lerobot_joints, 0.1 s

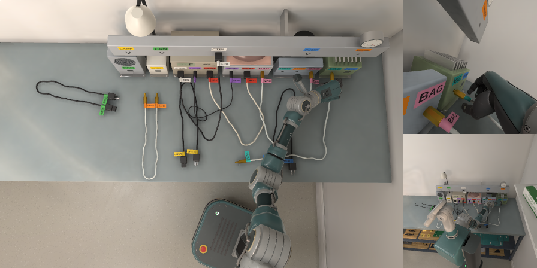R joints 3 28 94 67 -64 -41 81, -58 -839 890, -24 -59 -77, -70 -44 56, 14, tips 15 26 125, 15 66 125, 6 43 75, -10 40 66, -22 39 60. Torso joints 760. Base. Camera 304 -279 2125, 5 -13 -99, -93 -38 0
{"j1.pos": 2.8, "j2.pos": 28.4, "j3.pos": 93.8, "j4.pos": 67.0, "j5.pos": -63.6, "j6.pos": -41.5, "j7.pos": 81.4, "grip.pos": 14, "thumb_x.pos": 15.0, "thumb_y.pos": 26.2, "thumb_z.pos": 124.6, "index_x.pos": 15.1, "index_y.pos": 66.3, "index_z.pos": 125.5, "middle_x.pos": 6.1, "middle_y.pos": 43.3, "middle_z.pos": 74.5, "ring_x.pos": -9.9, "ring_y.pos": 39.9, "ring_z.pos": 66.1, "little_x.pos": -21.6, "little_y.pos": 39.1, "little_z.pos": 59.7, "t1.pos": 759.7, "forward.pos": 0.0, "left.pos": 0.0, "turn_left.pos": 0.0}

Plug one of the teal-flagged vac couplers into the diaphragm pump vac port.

{"j1.pos": 2.6, "j2.pos": 28.2, "j3.pos": 93.9, "j4.pos": 66.7, "j5.pos": -64.0, "j6.pos": -41.3, "j7.pos": 82.0, "grip.pos": 6, "thumb_x.pos": 15.0, "thumb_y.pos": 33.2, "thumb_z.pos": 124.6, "index_x.pos": 15.1, "index_y.pos": 61.3, "index_z.pos": 125.5, "middle_x.pos": 6.0, "middle_y.pos": 43.3, "middle_z.pos": 74.6, "ring_x.pos": -10.2, "ring_y.pos": 40.1, "ring_z.pos": 66.2, "little_x.pos": -21.3, "little_y.pos": 38.9, "little_z.pos": 59.9, "t1.pos": 759.7, "forward.pos": 0.0, "left.pos": 0.0, "turn_left.pos": 0.0}
